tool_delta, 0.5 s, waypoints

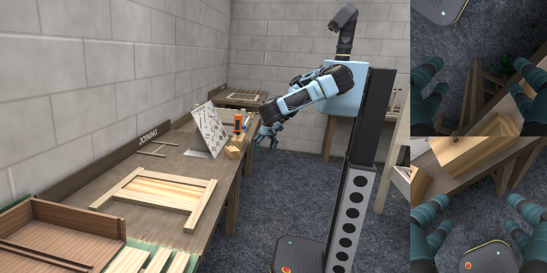R 379 473 1547, -51 80 33, 69 15 70, 67, tips 19 -42 131, 19 42 131, -19 42 131, -19 -41 131. L 351 504 1392, -1 100 3, -97 0 -25, 81, tips 19 48 131, 19 -49 131, -19 -48 131, -19 48 132. Base. Camera 1376, 1 31 95, 100 -4 0

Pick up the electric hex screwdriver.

R499497500500500500501t500501500i500500500m500500500r500500500 L502502500500500500499t500500500i500499500m500499500r500500500 B495483464
